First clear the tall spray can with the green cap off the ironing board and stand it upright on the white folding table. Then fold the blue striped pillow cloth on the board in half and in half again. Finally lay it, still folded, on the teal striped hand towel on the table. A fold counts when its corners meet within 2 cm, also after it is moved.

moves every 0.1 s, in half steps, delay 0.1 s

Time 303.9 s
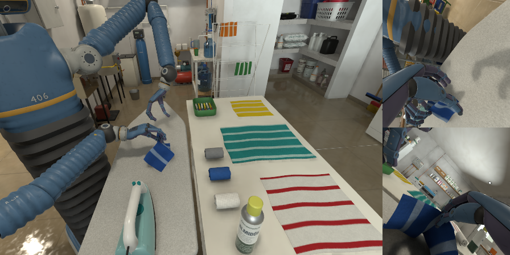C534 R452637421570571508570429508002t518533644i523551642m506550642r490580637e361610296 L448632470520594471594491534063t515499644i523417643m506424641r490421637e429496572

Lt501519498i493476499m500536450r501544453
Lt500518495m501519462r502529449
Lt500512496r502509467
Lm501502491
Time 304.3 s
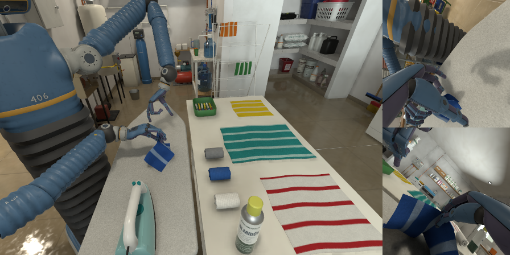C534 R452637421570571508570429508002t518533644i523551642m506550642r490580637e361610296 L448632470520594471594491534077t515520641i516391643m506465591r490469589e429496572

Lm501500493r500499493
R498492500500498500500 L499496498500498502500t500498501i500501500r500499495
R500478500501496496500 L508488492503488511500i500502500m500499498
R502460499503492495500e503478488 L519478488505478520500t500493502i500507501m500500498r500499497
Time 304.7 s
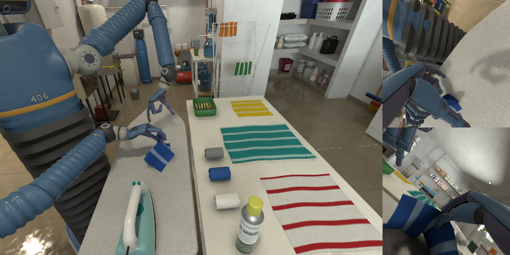C534 R452637421570571508570429509002t518533644i523551642m506550642r490580637e361610295 L448632470519594471594492534083t515526639i515390643m507466581r491469572e429496572

R504446499504488493500e502470484 L527472484506474524500t500499500i500501499m499500500r500499500
R505438497504486491500e500466482 L527472484506472524500m500500501e510530511
R505438497504486491500e500466482 L527474484506472524500t500503499m500500501r500500501e509544521
R505438497504486491500e499468481 L526474486504472524500e506552524
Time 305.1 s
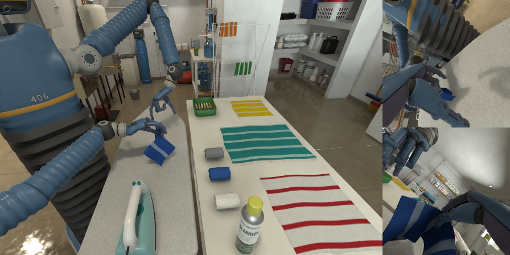C534 R453627421573567515566426512002t518533644i523551642m506550642r490580637e361604292 L453627467508597477586504550079t515523640i515393642m506466580r491468570e431499573

R504438499505486489500e496472483 L526474486504472524500e507552522
R502444499505484487500e490478481 L526474486506472524500e510552519
R503448497506480485500e482486481 L527474484506472524500e510552517
R503452495506478483500e476496480 L527474484506472524500e509552515
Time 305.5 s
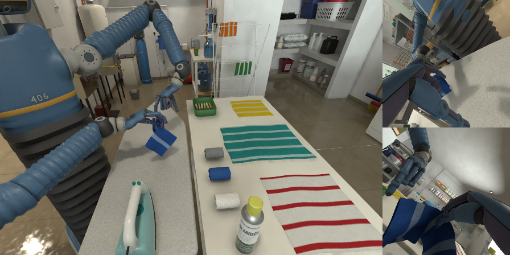C534 R455613421576559527557420517002t518533644i523551642m506550642r490580637e358597286 L459622464493598482570518569080t515524640i515392642m507466580r491468571e432511578

R501454494506478483500 L524474485506472524500e510548511
R501454496506478483500 L526474486506472524500e511538507
R503452497506476483500 L526474488506472524500e512534503
R503454497508478485500 L526476486504472524500e509538506
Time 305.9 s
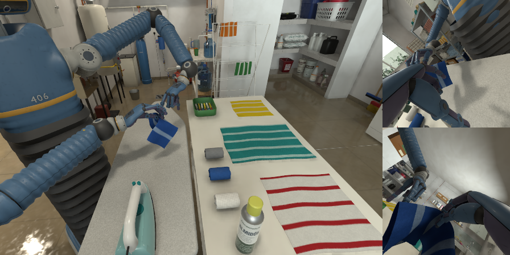C534 R456605421577550540546414521002t518533644i523551642m506550642r490580637e354597282 L464618462480597483553525581080t515524640i515392642m507466580r491468571e433517580

R503460497507480487500 L526476486504472524500e510530502
R500464498505482487500 L526474488506472524500e510530500
R501470496505486489500 L526474488506472524500e507534506
R499480498504490493500 L524474485504472524500e507536504
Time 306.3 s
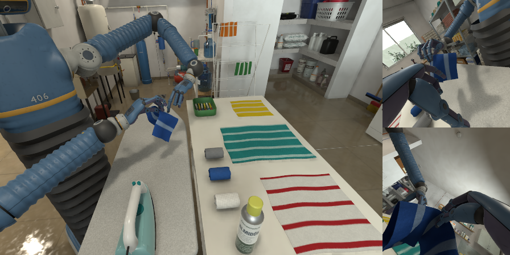C534 R457595421574540554533408523002t518533644i523551642m506549642r490580637e348604281 L470612459465592481527529592080t515524640i515392642m507466580r491468571e434525581

R498488500 L526474488506472524500e505532505
L524476487506472524500e508528500
R498496500500500498500 L526476488506472524500e506522501
L526476488506472524500e506522501
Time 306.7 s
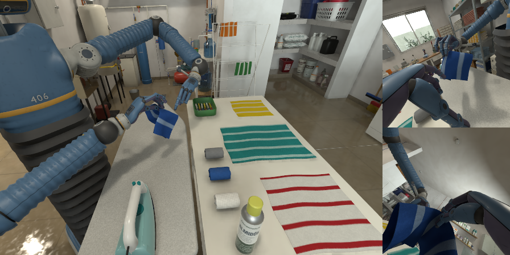C534 R457594421573538557530407523002t518533644i523551642m506549642r490580637e347606282 L475608456454586477505528596080t515524640i515392642m507466580r491468571e435529582

R496496499 L524476487506472524500e503520503
L523476489504472524500e504518501
L521478489504472524500e501518502
L521480489506472524500e501514502
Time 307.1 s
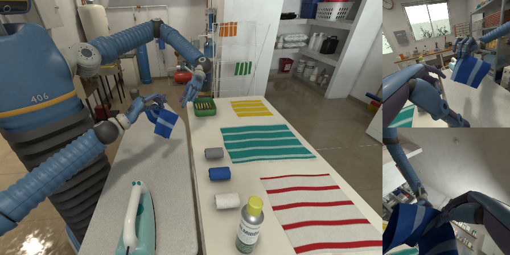C534 R457593421573537557530407523002t518533644i523551642m506549642r490580637e346606282 L480603453444577470481523595080t515524640i515392642m507466580r491468571e435532582

L517482490506472524500e500508502
L515484491506472524500e497510505
L510488492506472524500e494516509
L510490492504472524500e494514507
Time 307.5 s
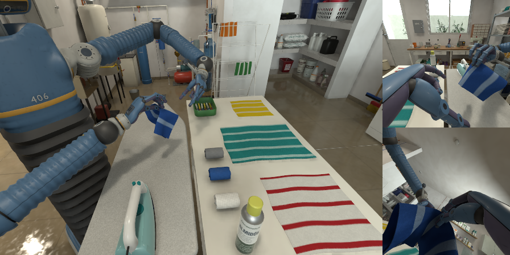C534 R457593421573537557529407523002t518533644i523551642m506549642r490580637e346607282 L484600451438568461458513590080t515524640i515392642m507466580r491468571e434534583

L509492490504474526500e497512505
L507496487502476525500e501520502
L501500486500486518500
L495508486495494511500
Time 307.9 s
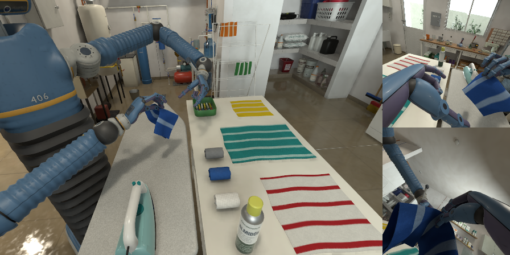C534 R457593421573537557529407523002t518533644i523551642m506549642r490580637e346606282 L487598448434556449439500579080t515524640i515392642m507466580r491468571e433538584

L491514485494498509500
L491514485494500509500e514534495
L491512487494500509500e511542497
L491512487492500508500e511548497
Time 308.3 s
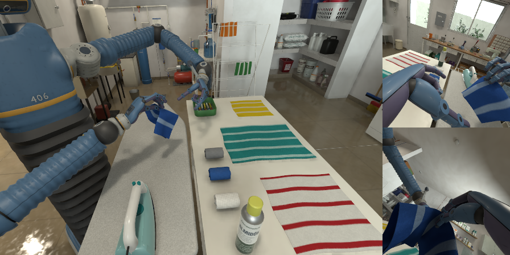C534 R457593421573537557529407523002t518533644i523551642m506549642r490580637e346607282 L486601445432550447438499579080t515524640i515392642m507466580r491468571e435541584

L491512487492500508500e509542498
L488512489494500507500e509538496
L486516490497500505500e506538500
L485512492497500505500e504534499
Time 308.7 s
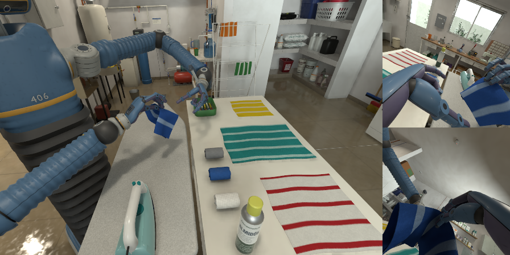C534 R457593421573537557530407523002t518533644i523551642m506549642r490580637e346607282 L484604443429543444438500579080t515524640i515392642m507466580r491468571e436549584

Re507502506 L487512493495500505500e505532497
R496498501e505504505 L487516493494500507500e505536497
Re505500505 L488512491494500507500e505534497
L487512493497500505500e503530495
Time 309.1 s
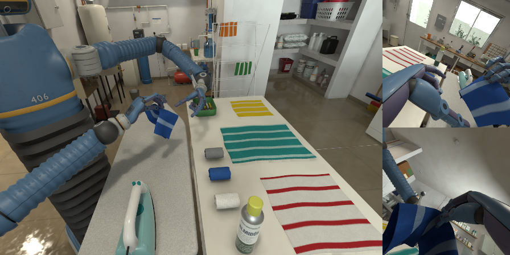C534 R457593421573537557529407523002t518533644i523551642m506549642r490580637e347607282 L482607441427537443438500579080t515524640i515392642m507466580r491468571e436556584

L487514493497500505500e501532496
L485514492497500505500e501534496
L489508493497500503500e503526495
Le503512497
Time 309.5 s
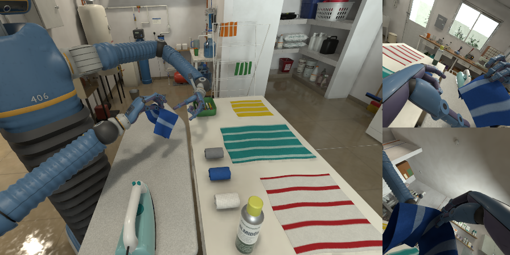C534 R457593421573537557529407523002t518533644i523551642m506549642r490580637e346606282 L480611439425532442438500579080t515524640i515392642m507466580r491468571e436564583

hold
hold
hold
hold
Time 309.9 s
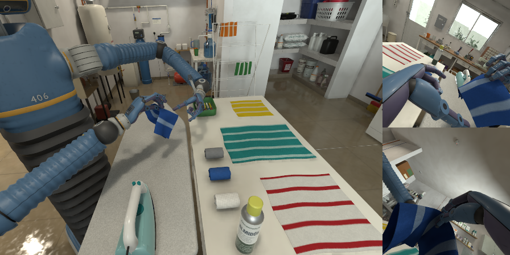C534 R457593421573537557529407523002t518533644i523551642m506549642r490580637e346606282 L480611439425531442438500579080t515524640i515392642m507466580r491468571e436565583

hold
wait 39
L492498498500502502500t500498501i500503500
L475504485502504507500t500499501i500502501
L457514473507506514500i500501500
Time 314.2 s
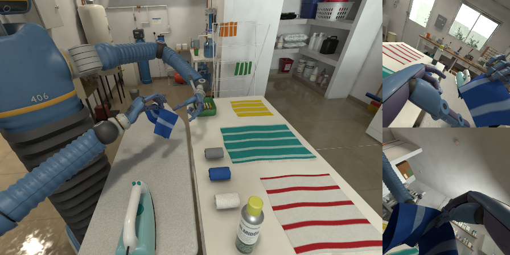C534 R457593421573537557529407523002t518533644i523551642m506549642r490580637e346606282 L479611438424530442439499579079t515523640i515394642m507466580r491468571e437564583

L445520464510506519500
L441520463509508521500e531494477
L446518468510508519500e529500476
L457514475509506515500e524500479
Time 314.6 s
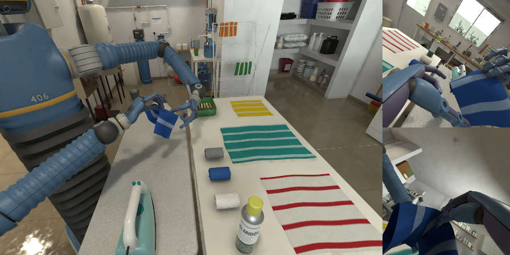C534 R457593421573537557529407523002t518533644i523551642m506549642r490580637e347606282 L469615432419524447443488582078t515523640i515394642m507466580r491468571e441563580

L466508481506504510500e521496481
L473506485504502507500e516498483
Le511500490
hold
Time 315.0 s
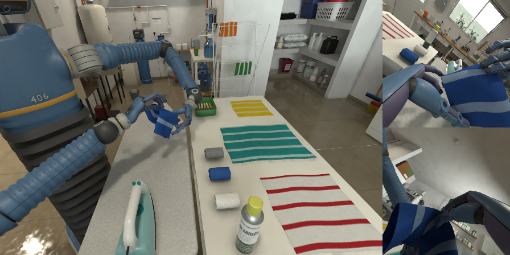C534 R457593422573537557529407523002t518533644i523551642m506549642r490580637e347606282 L462618428415519451448479583078t515523640i515394642m507466580r491468571e445563577

L496496501500500500500
hold
hold
L498496500
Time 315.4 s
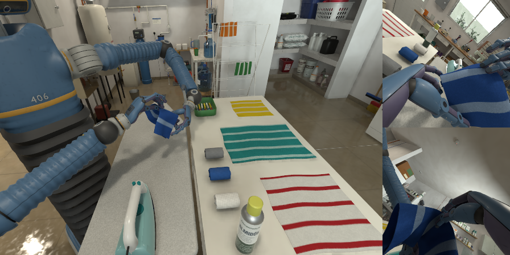C534 R457593421573537557529407523002t518533644i523551642m506549642r490580637e347606282 L461618427415518451448478583078t515523640i515394642m507466580r491468571e445563576

Lt500495501i500505500
Lt500493501i500506500
Li500506500
Lt500496500i500506501
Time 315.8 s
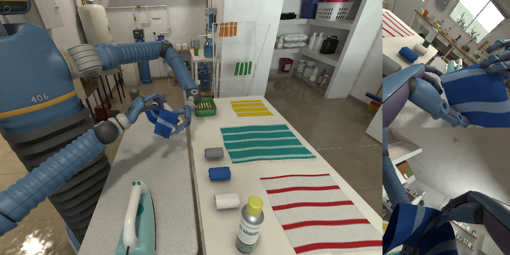C534 R457593421573537557529407523002t518533644i523551642m506549642r490580637e347606282 L462618427415518451448478583068t515516641i515400642m507466580r491468571e445563576

Lt500496500i500506500
Lt500497502i500505500
Lt500497500i500505500
Lt500498501i500505500
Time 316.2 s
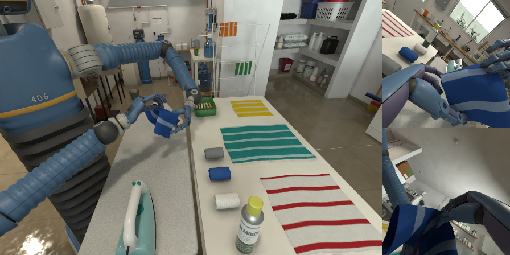C534 R457593421573537557529407523002t518533644i523551642m506549642r490580637e347606282 L462618427415518451448478583061t515512643i515407642m507466580r491468571e445563576

Lt500497499i500505500
Lt500496499i500505500
Li500505500
Lt500496498i500505500
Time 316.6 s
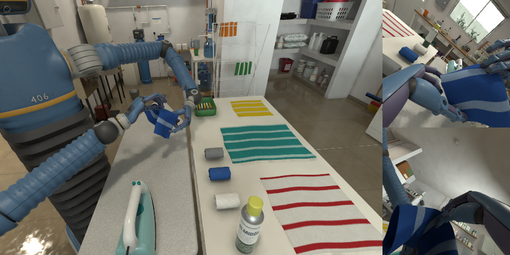C534 R457593421573537557529407523002t518533644i523551642m506549642r490580637e347606282 L462618427415518451448478583057t515511644i515413642m507466580r491468571e445563576

Lt500495499i500505500
Lt500496500i500505500
Lt500496500i500505500
Lt500495501i500505500
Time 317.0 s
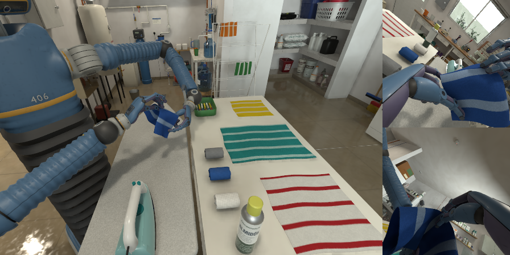C534 R457593421573537557529407523002t518533644i523551642m506549642r490580637e347606282 L462618427415518451448478583047t516505642i515419642m507466580r491468571e445563576

Lt499495501i499505500
Lt499495501i499505500
Lt500495501i500505500
Lt500495501i501505500
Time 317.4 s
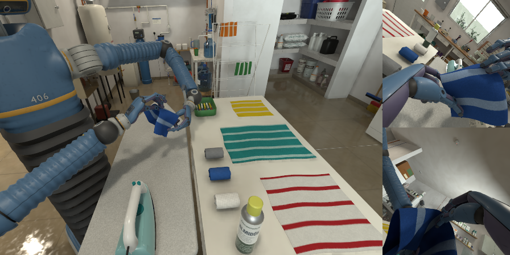C534 R457593421573537557529407523002t518533644i523551642m506549642r490580637e347606282 L462618427415518451448478583037t515498643i515427642m507466580r491468571e445563576

Lt500496500i501505500
Lt500496500i500505500
Lt499496500i499505500
Lt499495500i499505500
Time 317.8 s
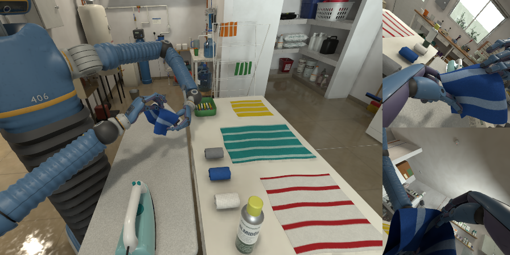C534 R457593421573537557529407523002t518533644i523551642m506549642r490580637e347606282 L462618427415518451448478583031t516494644i515432642m506465580r491468571e445563576

Lt499495500i500505500
Lt499495500i500505500
Lt499495500i500505500
Lt499495500i500505500
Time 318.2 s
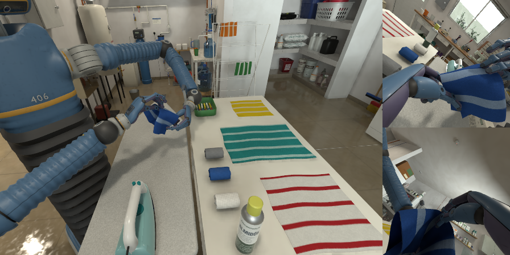C534 R457593421573537557529407523002t518533644i523551642m506549642r490580637e347606282 L462618427415518451448478583022t516489644i515439642m506465580r491468571e445563576

Lt499495500i500506500
Lt498495500i500506500
Lt498495500i500506500
Lt498495500i500506500
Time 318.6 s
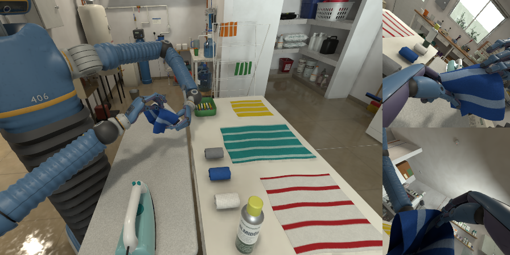C534 R457593421573537557529407523002t518533644i523551642m506549642r490580637e347606282 L462618427415518451448478583016t516485644i515445643m506464580r491468571e445563576

Lt499495500i500506500
Lt499495500i500506499
Lt499495500i500506499
Lt498495500i500506500
